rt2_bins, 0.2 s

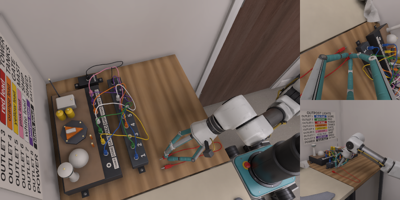R 590 -138 44, 63 2 -77, 41 -85 32, 5, tips 0 -11 199, 3 2 199, -9 7 200. Base. Camera 756 39 802, -20 -47 -86, -95 32 5

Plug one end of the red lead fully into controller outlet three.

0 128 128 130 128 128 128 255 128 128 128 128 128 128 128 128 128 128 128 128
